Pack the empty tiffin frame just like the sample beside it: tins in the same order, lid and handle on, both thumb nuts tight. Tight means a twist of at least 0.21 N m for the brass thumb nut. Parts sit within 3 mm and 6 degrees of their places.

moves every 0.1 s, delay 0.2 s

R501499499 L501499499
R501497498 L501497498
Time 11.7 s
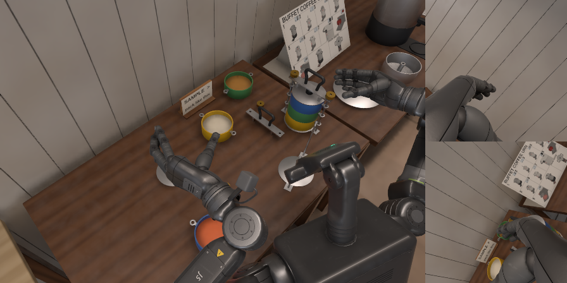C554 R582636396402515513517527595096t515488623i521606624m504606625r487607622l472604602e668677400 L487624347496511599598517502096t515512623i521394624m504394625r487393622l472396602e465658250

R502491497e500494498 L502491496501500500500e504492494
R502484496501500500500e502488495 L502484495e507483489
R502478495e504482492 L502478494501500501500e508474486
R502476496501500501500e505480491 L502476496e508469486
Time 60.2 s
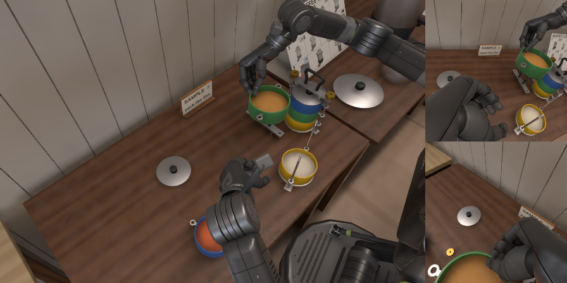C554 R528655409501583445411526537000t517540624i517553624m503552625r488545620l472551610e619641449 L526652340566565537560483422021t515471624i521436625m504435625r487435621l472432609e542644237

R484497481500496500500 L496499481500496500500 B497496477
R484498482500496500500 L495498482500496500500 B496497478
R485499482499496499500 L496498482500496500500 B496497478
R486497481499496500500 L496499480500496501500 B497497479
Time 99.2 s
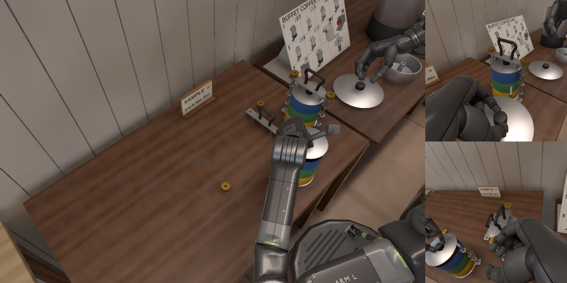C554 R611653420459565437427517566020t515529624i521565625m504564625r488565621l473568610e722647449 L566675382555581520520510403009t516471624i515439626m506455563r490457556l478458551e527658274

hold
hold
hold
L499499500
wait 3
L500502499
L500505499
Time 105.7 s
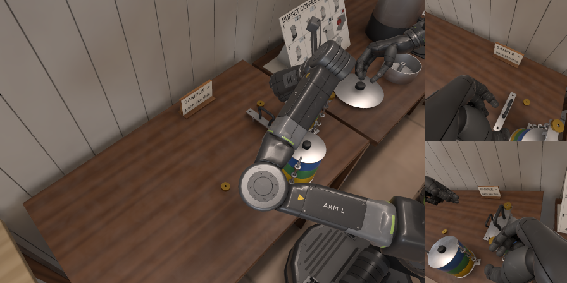C554 R611653421459565437427517566020t515529624i521565625m504564625r488565621l473568610e721647449 L552653415528578555593464504023t515479624i515427625m506457574r490460566l479461559e526637327

L495517514496482495500e509496521
L495522514496482495500e509496519
L494527513496483496500e509501518
L495531510496485497500e508510516
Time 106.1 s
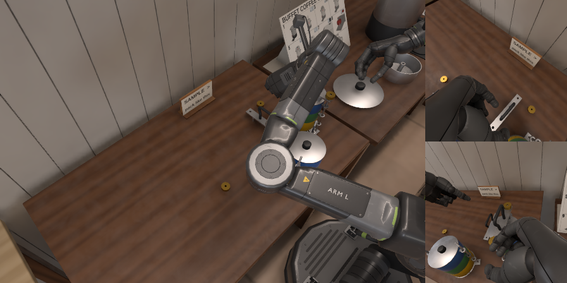C554 R611653421459565437427517566020t515529624i521565625m504564625r488565621l473568610e722647449 L549660421519580556586459530023t515479624i515427625m506457574r490460566l479461559e529634335

L496532508497488497500e507515514
L497532507498489497500e506516511
L497532507498490497500
L497533507498490497500
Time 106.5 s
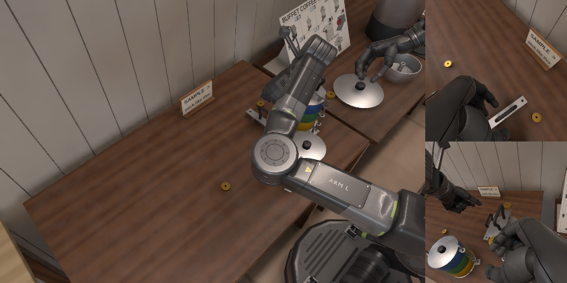C554 R611653421459565437427517566020t515529624i521565625m504564625r488565621l473568610e721647449 L547674426512582555577457548023t515479624i515427625m506457574r490460566l479461559e532639341

L497531507498491498500
L497526506498492498500
L499518504499494499500
L499509501
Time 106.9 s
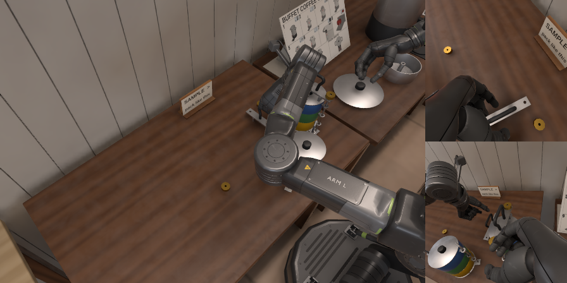C554 R611653421459565437427517566020t515529624i521565625m504564625r488565621l473568610e721647449 L546687429507584554568456559023t515479624i515427625m506457574r490460566l479461559e536646345

L500502499500499500500
hold
hold
hold
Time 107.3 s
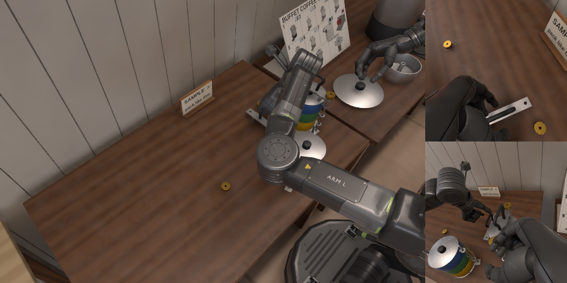C554 R611653421459565437427517566020t515529624i521565625m504564625r488565621l473568610e721647449 L545690430506584553566456561023t515479624i515427625m506457574r490460566l479461559e536648346

hold
hold
L500499498
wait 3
L500506499500500499500
L501513499
L501517499e501506500
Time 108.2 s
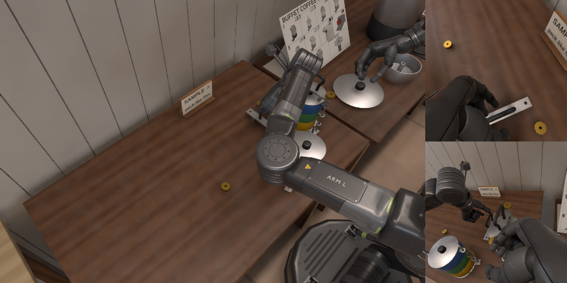C554 R611653421459565437427517566020t515529624i521565625m504564625r488565621l473568610e721647449 L545690430506584554566456561023t515479624i515427625m506457574r490460566l479461559e536648346

L501516499
L500514498
L500511498
L500505499
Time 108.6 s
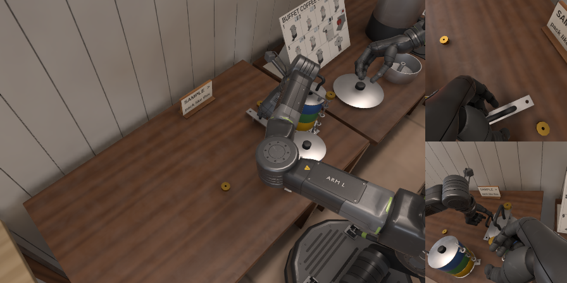C554 R611653421459565437427517566020t515529624i521565625m504564625r488565621l473568610e722647449 L546697430507584553566456561023t515479624i515427625m506457574r490460566l479461559e537651346

hold
hold
Lt500498500i500502500
Lt500496500i500504500
Li500504500
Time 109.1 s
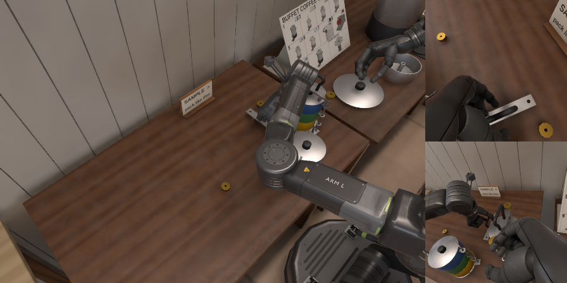C554 R611653421459565437427517566020t515529624i521565625m504564625r488565621l473568610e722647449 L546699430507584553566456561022t515479624i515427625m506457574r490460566l479461559e537652346

Lt500496500i500504500
Lt500496500i500504500
Li500504500
Lt500496500i500505500
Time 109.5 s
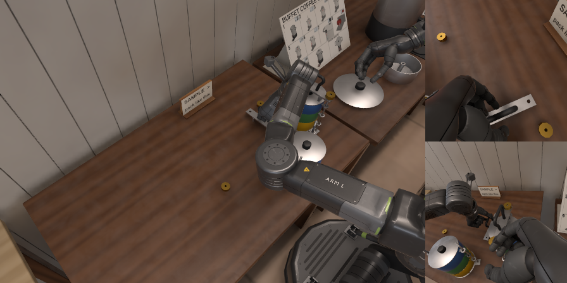C554 R611653421459565437427517566020t515529624i521565625m504564625r488565621l473568610e722647449 L546699430507584553566456561015t515474624i515432625m506457574r490460566l479461559e537652346

Lt500496500i500505500
Lt500496500i500505500
Lt500496500i501505500
Lt500496500i501505500
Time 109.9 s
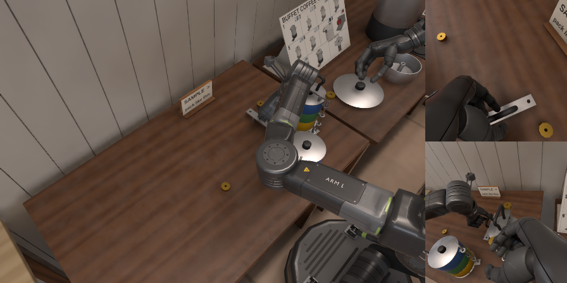C554 R611653421459565437427517566020t515529624i521565625m504564625r488565621l473568610e722647449 L546699430507584553566456561008t515470624i515437625m506457574r490460566l479461559e537652346

Lt500496500i501505500
Lt500496500i500505500
Lt500496500i500505500
Lt500498500i500501500
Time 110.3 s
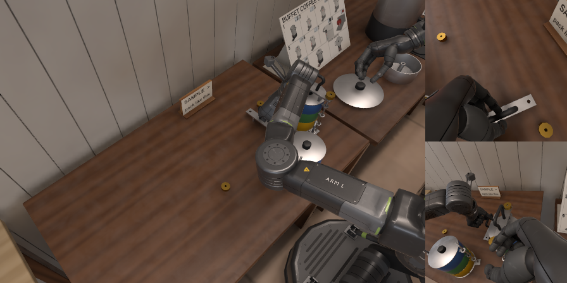C554 R611653421459565437427517566020t515529624i521565625m504564625r488565621l473568610e722647449 L546699430507584553566456561001t515465624i516443626m506457574r490460566l479461559e537652346

Lt500496499i501505498m500500499r500500499
Lt500493498i501508497m500500497r500500497l500500498
Ll501500497
Lt500493498i501509498m500500497r500500497
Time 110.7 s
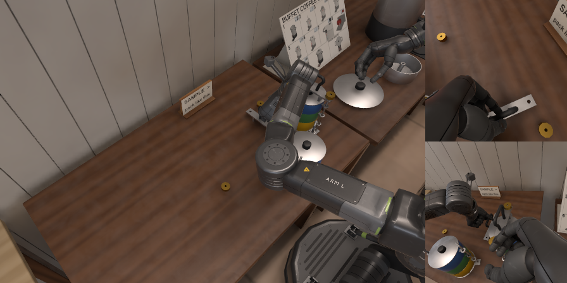C554 R611653421459565437427517566020t515529624i521565625m504564625r488565621l473568610e722647449 L546699430507584553566456561000t515464624i516444626m506456573r490460565l479461559e537652346

Lm500500497r500500497l501499497
Lt501493498m500500497r500500497
Lm500500497r500500497l500500498
L500497499m500500497r500499497l500500498
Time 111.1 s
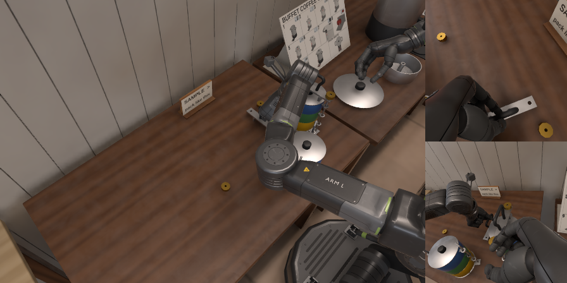C554 R611653421459565437427517566020t515529624i521565625m504564625r488565621l473568610e722647449 L546699430507584553566456561000t515464624i516445626m506456569r490460561l479460555e537652346

L500491499
L500483499m500500497
L500475498m500499498r499499499l500499499
L500468498
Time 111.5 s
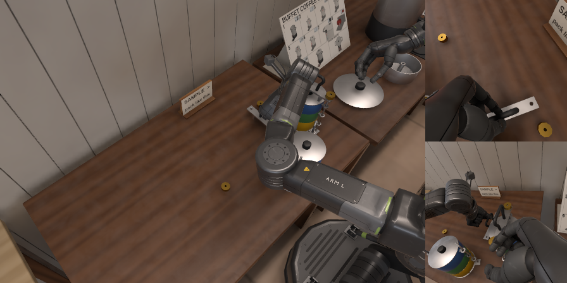C554 R611653421459565437427517566020t515529624i521565625m504564625r488565621l473568610e722647449 L546696430507584553566456561000t515464624i516445626m507456566r490459559l479460553e537651346

L501466497
L501467497499502500500e499481502
L502474495499503500500e498484499
L501481494500504500500
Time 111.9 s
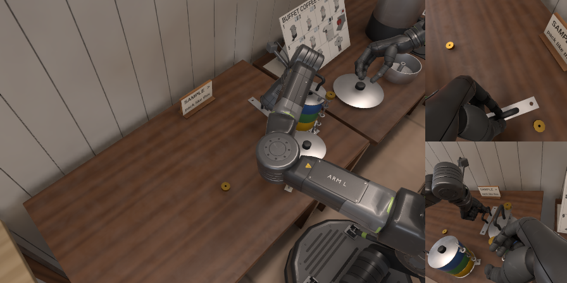C554 R611653421459565437427517566020t515529624i521565625m504564625r488565621l473568610e722647449 L546683429508585553566456561000t515464624i516445626m507455565r490458558l478459552e536644347

L501490495
hold
hold
hold
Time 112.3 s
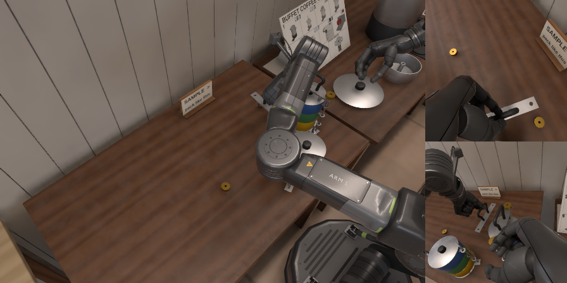C554 R611653421459565437427517566020t515529624i521565625m504564625r488565621l473568610e721647449 L547679428509585553568456558000t515464624i516445626m507455565r490458558l478459552e535642345

hold
L502489494500503500500
L504478490500506500500
L505463485500510500500e492476487
